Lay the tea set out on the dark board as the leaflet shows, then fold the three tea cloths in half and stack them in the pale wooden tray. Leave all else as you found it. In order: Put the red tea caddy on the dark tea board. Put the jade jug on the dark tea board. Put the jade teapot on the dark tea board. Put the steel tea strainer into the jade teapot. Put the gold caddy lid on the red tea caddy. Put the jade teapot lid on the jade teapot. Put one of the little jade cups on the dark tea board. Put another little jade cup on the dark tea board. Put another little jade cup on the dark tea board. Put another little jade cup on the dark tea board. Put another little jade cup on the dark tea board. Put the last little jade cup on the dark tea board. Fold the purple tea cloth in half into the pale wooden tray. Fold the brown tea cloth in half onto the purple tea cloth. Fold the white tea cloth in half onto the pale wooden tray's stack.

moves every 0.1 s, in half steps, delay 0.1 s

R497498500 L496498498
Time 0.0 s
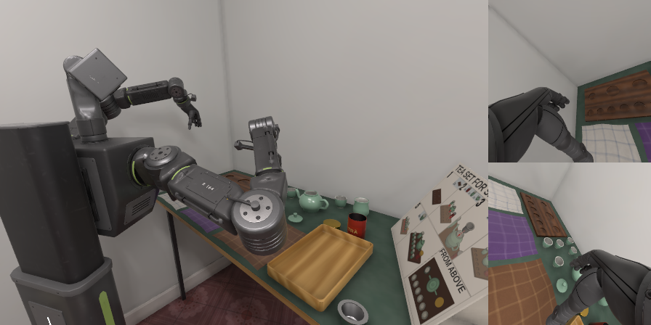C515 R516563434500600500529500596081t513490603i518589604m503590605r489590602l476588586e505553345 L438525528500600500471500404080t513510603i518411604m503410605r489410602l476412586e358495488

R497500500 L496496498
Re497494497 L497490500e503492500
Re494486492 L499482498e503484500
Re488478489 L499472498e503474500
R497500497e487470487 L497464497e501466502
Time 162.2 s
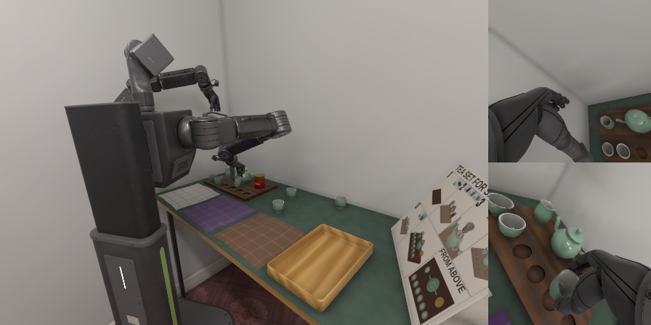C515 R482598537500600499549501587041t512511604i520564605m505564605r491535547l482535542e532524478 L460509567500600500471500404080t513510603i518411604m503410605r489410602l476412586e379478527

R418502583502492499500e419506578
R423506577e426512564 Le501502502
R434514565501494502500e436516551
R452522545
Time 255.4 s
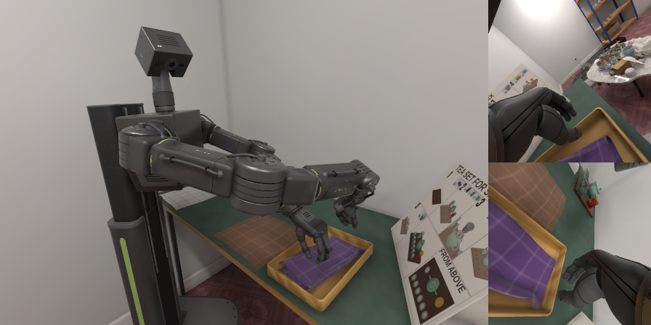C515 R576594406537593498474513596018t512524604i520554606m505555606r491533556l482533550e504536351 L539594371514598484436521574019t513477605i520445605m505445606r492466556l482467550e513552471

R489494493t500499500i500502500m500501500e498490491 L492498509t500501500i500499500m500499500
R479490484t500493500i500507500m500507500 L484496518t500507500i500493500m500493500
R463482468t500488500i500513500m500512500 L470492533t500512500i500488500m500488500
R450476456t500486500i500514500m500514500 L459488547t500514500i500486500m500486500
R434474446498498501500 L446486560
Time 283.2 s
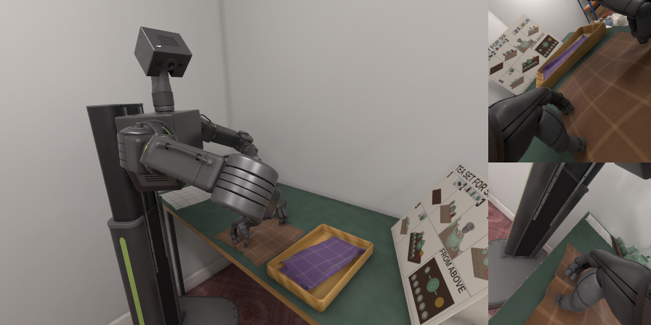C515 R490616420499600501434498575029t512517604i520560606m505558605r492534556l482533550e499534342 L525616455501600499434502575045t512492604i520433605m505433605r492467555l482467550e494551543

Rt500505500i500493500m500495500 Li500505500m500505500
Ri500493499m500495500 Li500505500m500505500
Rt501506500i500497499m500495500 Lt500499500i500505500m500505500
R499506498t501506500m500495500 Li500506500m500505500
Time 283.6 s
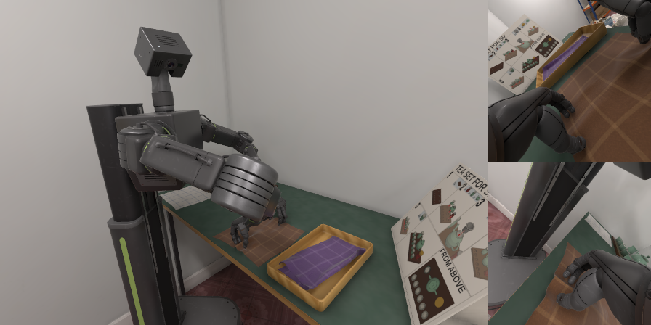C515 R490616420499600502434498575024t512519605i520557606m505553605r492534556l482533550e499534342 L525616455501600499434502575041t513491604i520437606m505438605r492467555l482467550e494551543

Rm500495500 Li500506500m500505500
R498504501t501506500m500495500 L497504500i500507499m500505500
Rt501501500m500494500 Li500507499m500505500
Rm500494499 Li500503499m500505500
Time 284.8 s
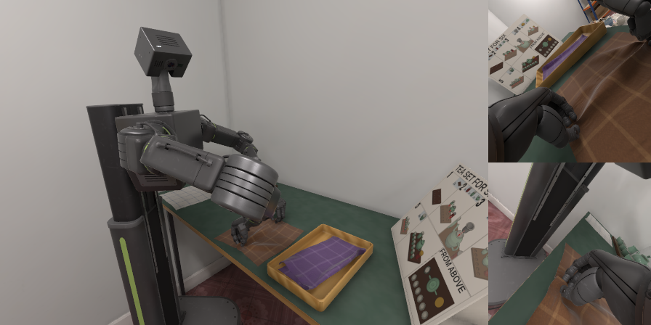C515 R491616420499600501434498575000t514534602i519546603m504538604r492534554l482533549e499534342 L525617455501600499434502575000t514467600i518455602m504458600r492467553l482467548e494551543

Rm499488493r500500498 L497496500t498513505i501491504m501496505
Rt502521490i499493498r500500498l500500498 Lm501498504
Ri499492497m498487492r500500498l500500498
Rt501522489r500500498 Li501497500m500504500
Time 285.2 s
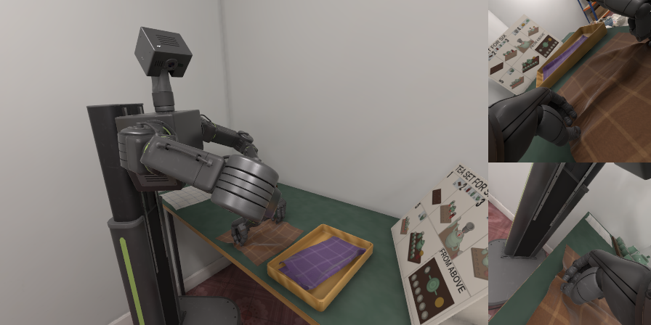C515 R490616420499600502434498575000t515535602i519546603m505538604r492534551l482533546e499534342 L525616455501600499434502575011t513475604i519448605m505455605r492467555l482467550e494551543

Ri499491496m498486492r500500498l500501498 Lm500505500
Rr500500498 Lm500505500
Rr500501498l500501498 L497504503m500505500
Rt501523488 Lt501491498i499503499m499504498l500500499
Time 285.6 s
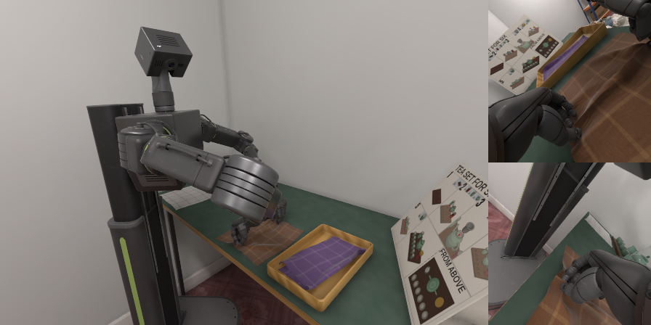C515 R490616420499600502434498575000t515535603i520545603m505538605r492534549l482534544e499534342 L525616454501600499434502575013t513477605i520446605m506458606r492467555l482467550e494551543

Rl500501499 L497506503t502479493i499509497m499508494r500500498l500500498
Rr500501499 Lt503470488i498514496m498513491
Lt503476489r500500497l501500498
Ll501499498
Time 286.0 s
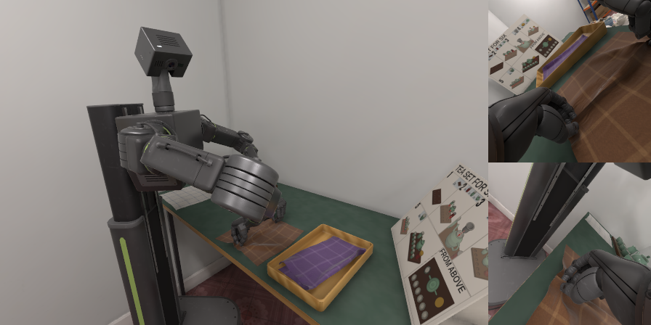C515 R490616420499600502434498575000t515535603i520545603m505537605r492535548l482535543e499534342 L525616455501600499434502575000t514467602i519455602m506460604r492467554l482467548e493551543

Rr499501499 L497504500t502478490i499506498m498513493r500500498
Lt502478489m498514493r500500498l500500498
Lt502477489i499507497r500500498l500500498
Li499508497m498515492r500500498
Lr500500498l500500498
Lt503476488
Lr499499498l500499499
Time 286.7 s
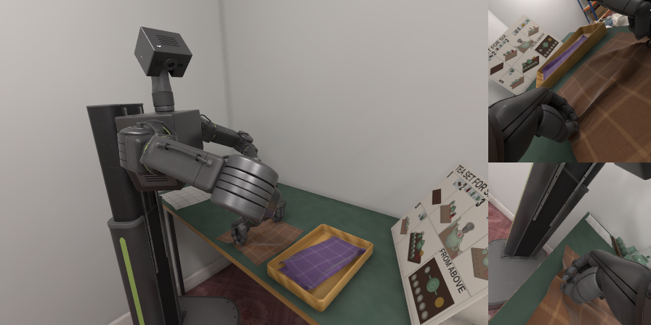C515 R490616420499600502434498575000t515535603i520545603m505537605r491536547l482535543e499534342 L525616455501600499434502575000t514467603i519456603m505461605r492467549l482467544e494551543

Ll500499499
Lt502475488
Lr500499499l500499499
Li498508496m498515491
Lr500499499
R500496500 L498502501r500499500
R500490500499500498500 L498494501
R498484501 L498488501501500502500i499509496r500499500
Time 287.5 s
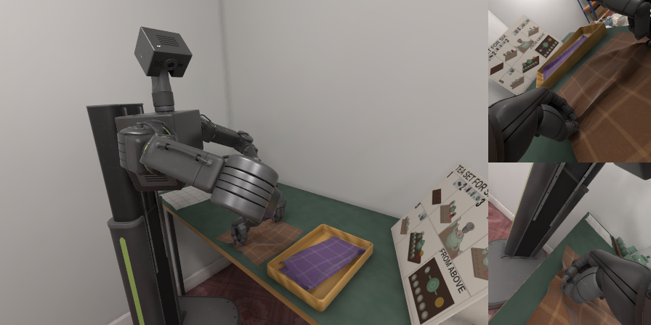C515 R491616420499600502434498575000t515535603i520545603m505537605r491536547l482535543e499534342 L525616455501600499434502575000t514467603i519456603m505461605r492465547l482465543e494551543

R498478501 L497480500
R497476500499500498500i497490496 L497476500501500502500
R497476500 L499476498t502475487
R497478500 L499478498501500502500
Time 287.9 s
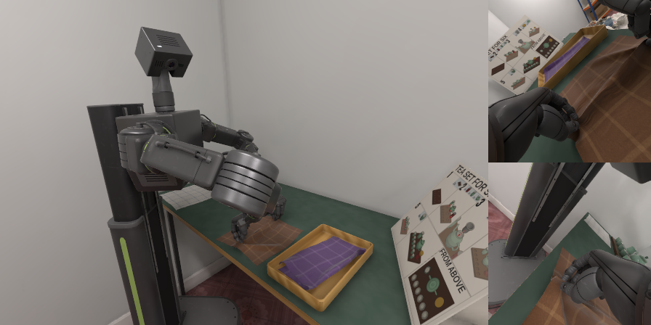C515 R491612420500600501434499575000t516535602i520546604m505535604r491536547l482535543e499532342 L525613455501600499434501575000t515466603i520456604m505463605r492464547l482465543e494549544

R497478500497500500500 L499478498
R497480500 L499480498501500502500
R497482500 L497482500
R498482501 L499480498
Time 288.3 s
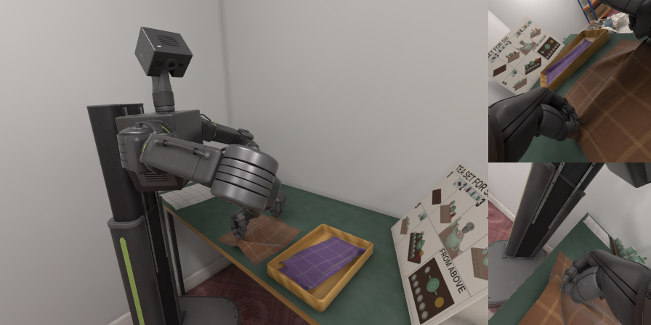C515 R491609420500600500434500575000t516536602i519546604m505535604r491536547l482535543e499529341 L525610455500600500434500575000t515466603i520455604m505463605r492464547l482465543e494548544

R497478503 L499476498
R496472501 L502470499
R496464501e498478494 L502464499
R496460501e498474494 L500460497
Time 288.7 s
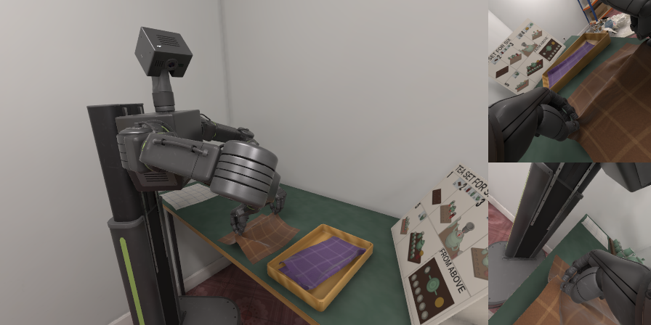C515 R490604421500600500434500575000t516536602i519546604m505534603r491536547l482535543e498527340 L525605454499600500434500575000t515466603i520455604m505463605r492464547l482465543e495545545

R495456504e500470497 L500456497
R495456504 L500456497
R495456504 L502456496
R497458503 L502456496
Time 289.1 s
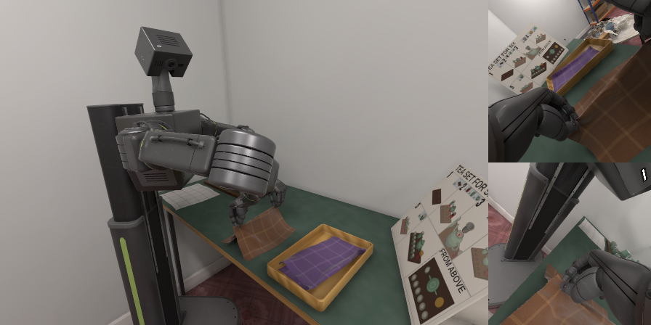C515 R490598421500600500434500575000t516536602i519546604m505534603r491536547l482535543e498523340 L526598454500600500434500575000t515466603i520455604m505463605r492464547l482465543e496543545

R497458500 L503456495
R499458498 L502458496
R499456498 L502456496
R502456499 L503456497
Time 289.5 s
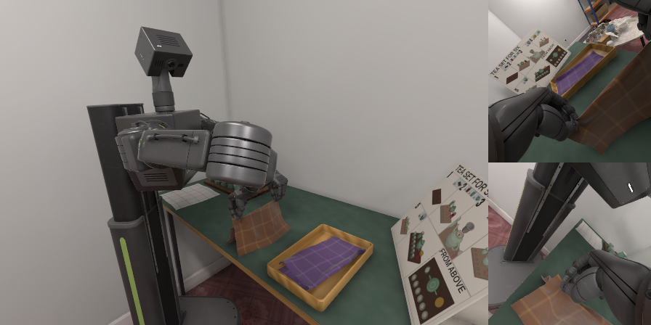C515 R490591421500600500434500575000t516536602i519546604m505534603r491536547l482535543e497519339 L526591453500600500434500575000t515466603i520455604m505463605r492464547l482465543e497540545

R503456497 L505456496
R503456497e492476494 L505456496e510474497
R505458496e492476494 L505456496e510472497
R505460496e492478494 L505458496
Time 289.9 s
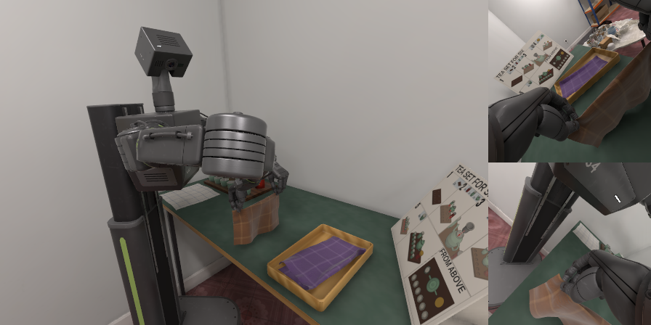C515 R491583421500600500434500575000t516536602i519546604m505534603r491536547l482535543e496516337 L527584453500600500434500575000t515466603i520455604m505463605r492464547l482465543e498536545

R505464496 L503464497
R502470496 L502470496
R502478499 L500478497
R500484500 L502484499
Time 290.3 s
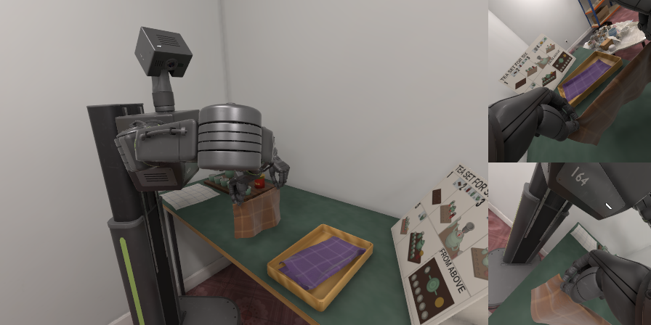C515 R492578420500600500434500575000t516536602i519546604m505534603r491536547l482535543e494512336 L528578452499600500434500575000t515466603i520455604m505463605r492464547l482465543e499532544

hold
hold
hold
hold
